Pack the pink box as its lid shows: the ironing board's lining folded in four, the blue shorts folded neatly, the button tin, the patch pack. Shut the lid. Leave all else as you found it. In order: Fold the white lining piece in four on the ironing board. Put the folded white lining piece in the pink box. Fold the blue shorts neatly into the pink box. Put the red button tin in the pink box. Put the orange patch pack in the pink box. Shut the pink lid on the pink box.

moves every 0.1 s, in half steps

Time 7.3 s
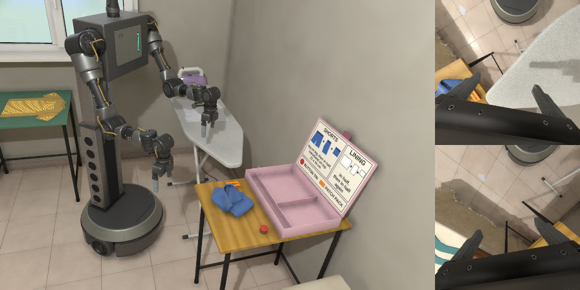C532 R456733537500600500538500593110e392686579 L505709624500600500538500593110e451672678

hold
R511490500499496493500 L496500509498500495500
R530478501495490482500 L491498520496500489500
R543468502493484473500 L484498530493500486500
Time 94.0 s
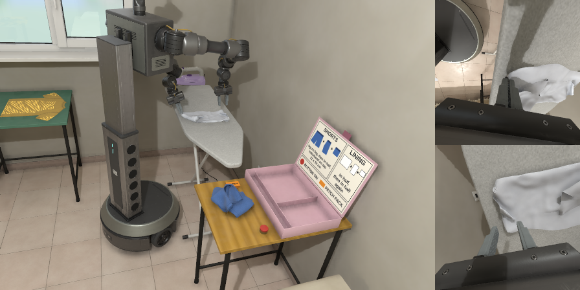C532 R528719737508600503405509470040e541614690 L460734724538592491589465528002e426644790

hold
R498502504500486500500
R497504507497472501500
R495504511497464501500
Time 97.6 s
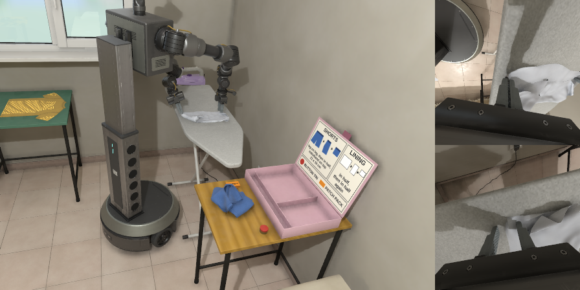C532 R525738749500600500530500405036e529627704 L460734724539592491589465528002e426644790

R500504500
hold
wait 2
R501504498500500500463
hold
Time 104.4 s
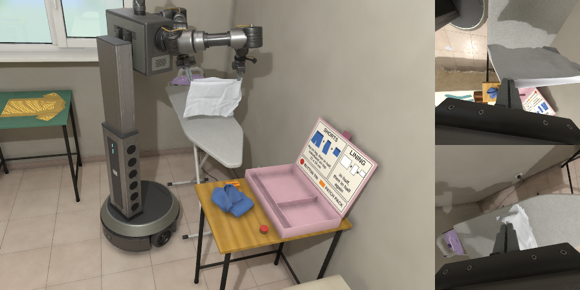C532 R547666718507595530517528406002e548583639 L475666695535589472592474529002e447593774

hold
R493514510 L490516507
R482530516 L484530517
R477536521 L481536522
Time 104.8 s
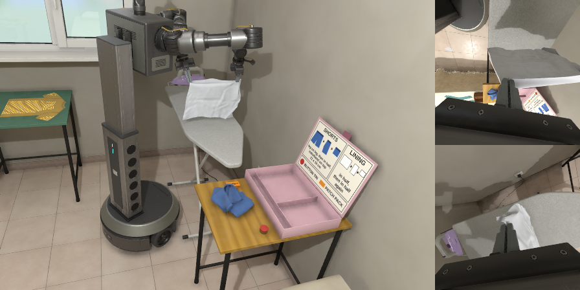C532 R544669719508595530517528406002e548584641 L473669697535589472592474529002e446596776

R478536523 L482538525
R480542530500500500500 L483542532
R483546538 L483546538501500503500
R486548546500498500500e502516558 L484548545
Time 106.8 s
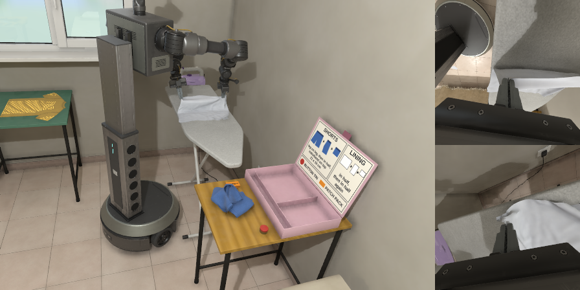C532 R528717765503595532522531407002e539615692 L457717743527593474594481529002e411631812

R486542546504498500500e473536536 L484542545
R486540546504498500500e471536535 L484542545501500503500
R486542546504498500500e467538538 L485542548
R486542546504498500500e465538533 L484542545501498503500
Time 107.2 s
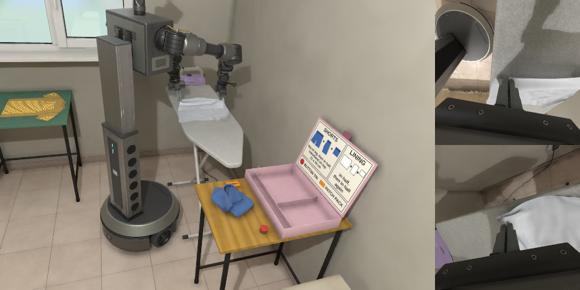C532 R525727775502594535523533409002e533623701 L454726753526593475594482529002e403635815

R486540546507498499500e465538534 L483540547
R484526550509498500500 L481528551502500501500
R483514552512498499500 L480514553
R481508555513498500500 L481508555
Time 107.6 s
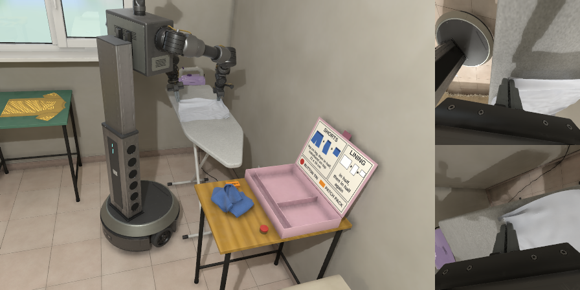C532 R521732786501591541525539411002e525629708 L451732764525594476594482529002e395637819

R481506555515498500500 L481506555
R483506556513498501500 L481508555
R485506552513498501500 L483506552
R490504533509500500500 L489504534
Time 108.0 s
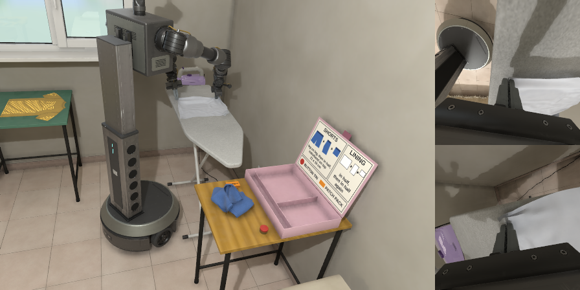C532 R518733797500587548526547416002e519635713 L447733775525594476594482529002e387635822

hold
R500498500
hold
hold
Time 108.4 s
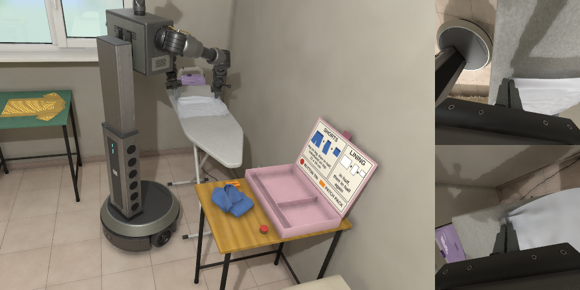C532 R518733798500587549526548416002e518635713 L447733775525594476594482529002e386635823

hold
hold
R505482489502498501500 L501480487502500501500e514482502
R509462476 L506462476504500502500
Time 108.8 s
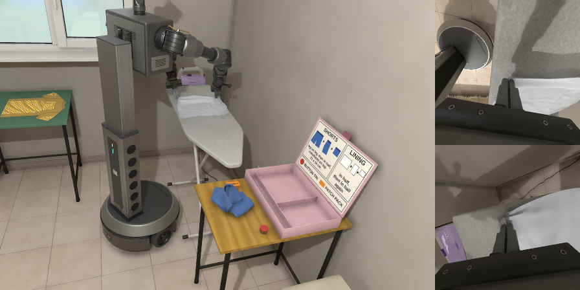C532 R518731797500587550526548416002e519634712 L447730774526594477594482529002e387633823

R511450470504498502500 L510452469507498503500
R511452466503498503500 L509452467506498505500
R514454460503498503500 L512456459507500503500
R515456452504498502500 L515460452507500503500
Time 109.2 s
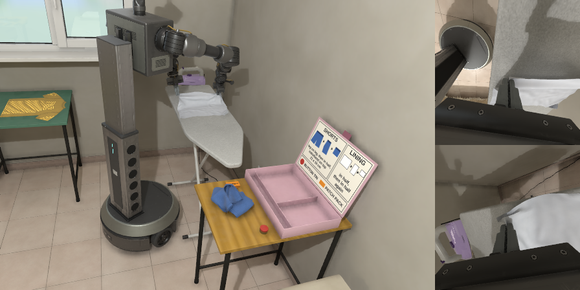C532 R520721788498586552527550418002e530627703 L450721766524595482594482529002e395628822

R518456447505496502500e550464437 L517460444507498503500
R520460441e545464439 L518460442507498503500
R520474441503498503500e537474442 L518472442509500504500
R519486443505498504500 L518486442509500504500
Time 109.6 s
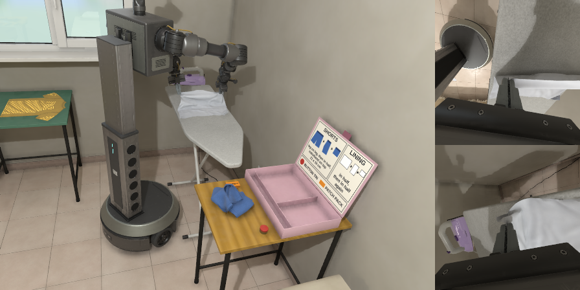C532 R524714776495584554527553420002e539620691 L454714754522597488594482529002e410624815

R517492444505496502500 L517494444507498503500
R518496442504496502500 L517498444507498503500
R519512438504498502500 L517514438507498503500
R521532435505498502500 L519530434509498504500e569520421
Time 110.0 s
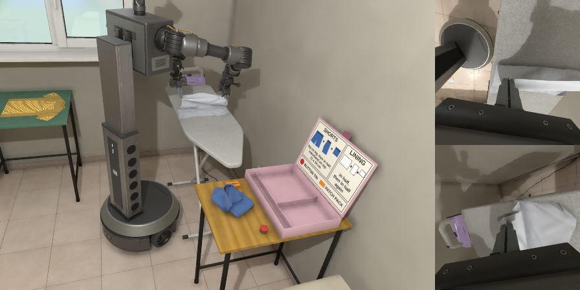C532 R528716764493582556528556422002e544620677 L457716742520598493594483530002e425625803

R523542431507496503500 L521540430509498504500e566524413
R523542431505496502500 L522542433512498503500e558528410
R519546438505498504500 L519546438510498502500
R517550448505498502500 L514550445507500503500
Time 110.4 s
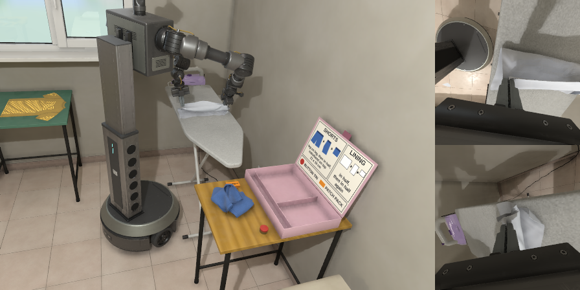C532 R532725750489580559528560425002e546625665 L462725728518598501594483530002e436631784

R514552449504498502500 L513554451507500503500
R514548454504498502500 L514550456508498501500e506558433
R509530471 L507530470e497546459
R503510488 L501512487502500501500
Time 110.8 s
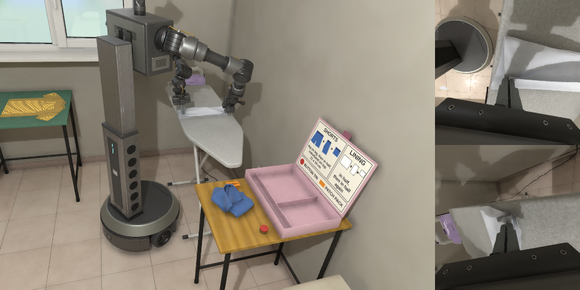C532 R534733742488578561529561426002e545631658 L464733720517598506594482530002e439641771

hold
hold
hold
hold
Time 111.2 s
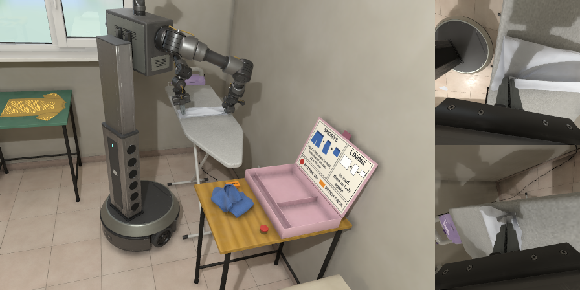C532 R534733743488579560529561426002e545631658 L464733720517598505594482529002e439641771

hold
R494474519512498503500 L494470513
R487448538524498506500 L489442528
R484434545527498508500e504492486 L488430536e506444540
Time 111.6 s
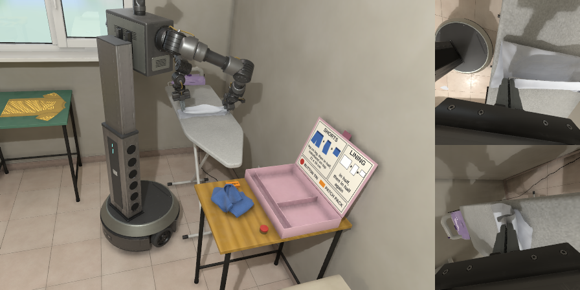C532 R533726747485572568527569433002e545631656 L463725724517598505594482529002e439637775

R481436546527498508500e501494492 L487432538e514426537
R483444547527498508500 L485438544504500502500e513422530
R483456547524498509500 L482448549507498503500e512418527
R485460548523498508500 L482454553506498505500e504428526
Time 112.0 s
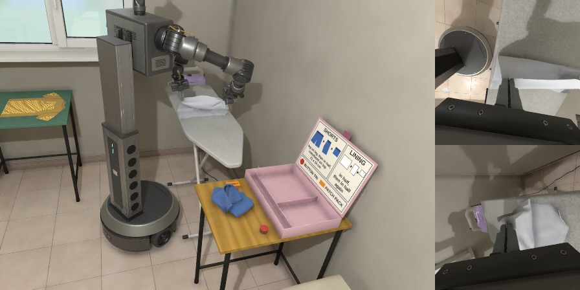C532 R529715757480557580524582447002e545631656 L460713734516598509594482529002e441622781

R484460550524498506500 L482454558506498505500e500426524
R482460549524498506500 L480452559507498503500e497424525
R484462545521498507500 L480456553507500503500e495434522
R492476527514500504500 L488472532
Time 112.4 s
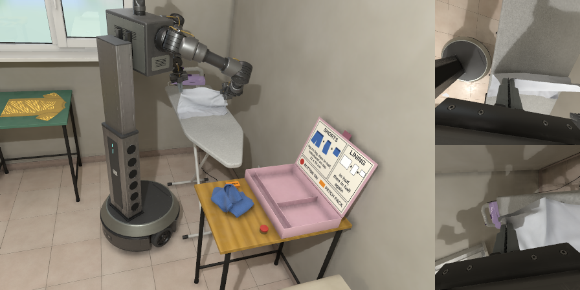C532 R526707767476543587521590461002e543634659 L456704745514598513594483529002e440606787

hold
R500500500502500501500 L500498500
hold
L500500500
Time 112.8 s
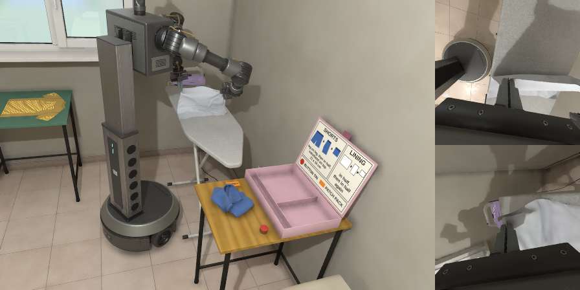C532 R526707767476542587520590462002e543635659 L456703745514598513594483529002e440605788

hold
hold
hold
hold
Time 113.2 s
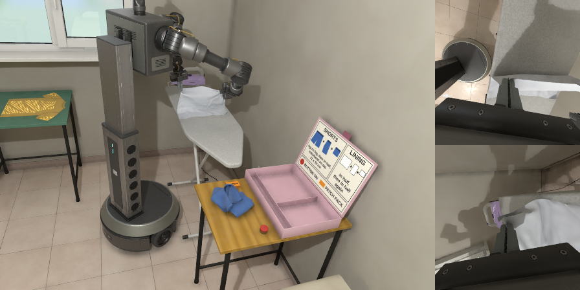C532 R526707768476542587520590462002e543635659 L456703746514598513594483529002e440605788

R502512486 L506514483
R502524470 L510528467
R502530461 L512536459
R503530460 L515536458
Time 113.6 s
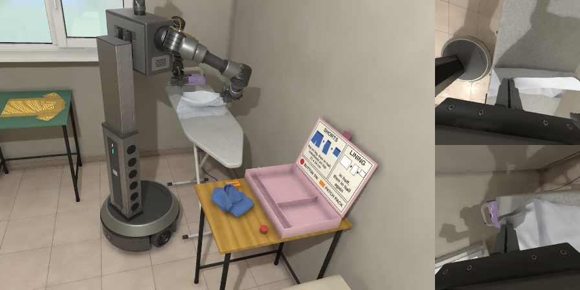C532 R526712762476542587520590462002e543637656 L458709739513598513594483529002e443610783

R506536459496500498500 L515542456
R508542458493500497500 L514548454
R509546456488500497500 L514552449
R511546457488502497500 L515550452
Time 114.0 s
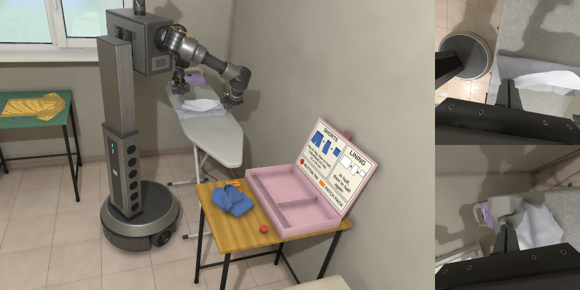C532 R528721752477548585522587456002e542639652 L461720729513598513594483529002e446619773

R511546466485502495500 L514550460499500497500e499554469
R507544475483502494500 L508550473497500497500e486564487
R506542483483502494500 L505550478495500498500e479566497
R505540485483502494500 L504546482e477562496
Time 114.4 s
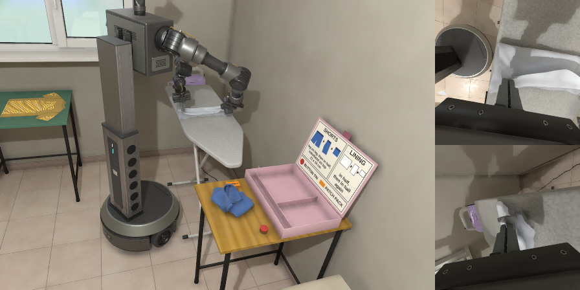C532 R530730747480558579524581446002e541640652 L463730723514598511594483530002e444632768

R502524490489500495500 L502528490e486538498
L502510496498500499500
hold
R500500500
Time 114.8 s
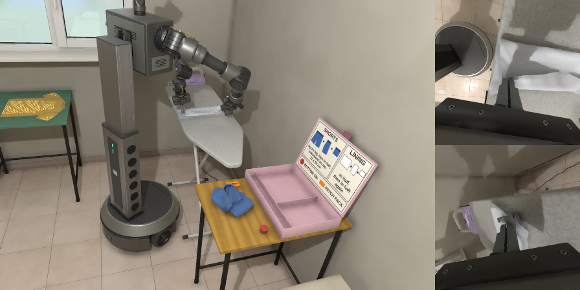C532 R530732746481561577525579444002e541640653 L464733722515598510594483530002e442637768

L498500499
hold
hold
hold
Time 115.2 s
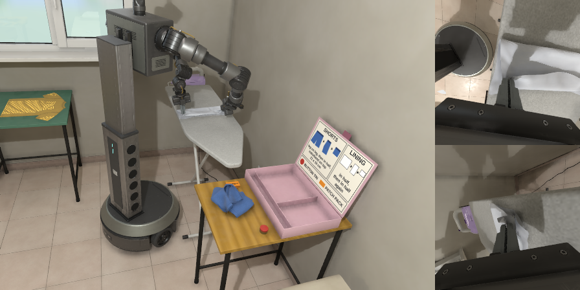C532 R530732746481561577525579444002e541640653 L463733722515598510594483530002e442637768

hold
R495478522502500501500 L491474524
R488454545505500502500 L481448551
R484442559505500502500 L475436565
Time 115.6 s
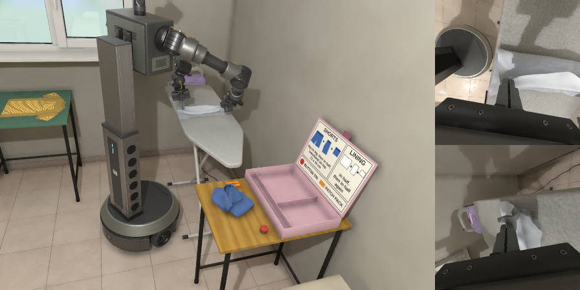C532 R529726752481559578524580446002e542639655 L461726728515598510594482530002e441633774

R484446559505500502500e507478527 L473442565
R483458561507498503500e501488536 L475456565e483450561
R483474561508498501500e494502541 L477472564e484444554
R483482562508500501500 L477480566e477454555
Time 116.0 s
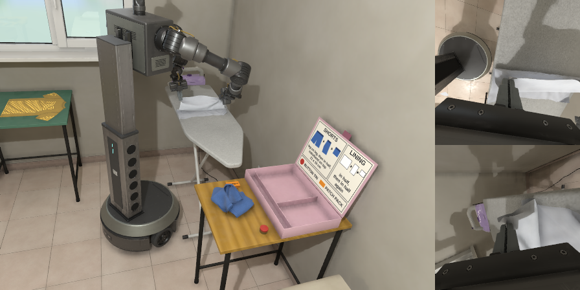C532 R525719765479555581524583450002e542636662 L456717742515598510594482530002e438623787

R482484564508500501500 L476480568e466468561
R479484565508500501500 L475482570e458476562
R482482560508500501500 L476482562e462474555
R493492521 L488494521502500501500
